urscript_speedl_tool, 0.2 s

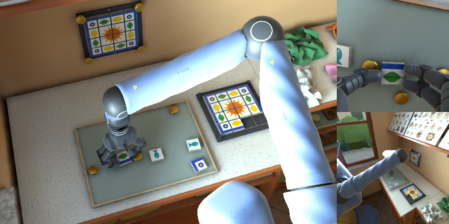R -141 1326 762, 0 100 0, -91 0 -41, 36, tips 0 -30 158, 15 28 160, -15 28 160. Base. Camera 1358, 1 81 59, 100 -1 0

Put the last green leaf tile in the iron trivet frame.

speedl(in_tool([0.008, -0.165, -0.052, 0.00, 0.00, 0.04]), a=5)
rq_move(220)
set_thumb([0.000, 0.007, 0.001])
set_index([0.000, -0.009, -0.002])
set_middle([0.000, 0.000, 0.000])
set_base([0.000, 0.000, 0.00])
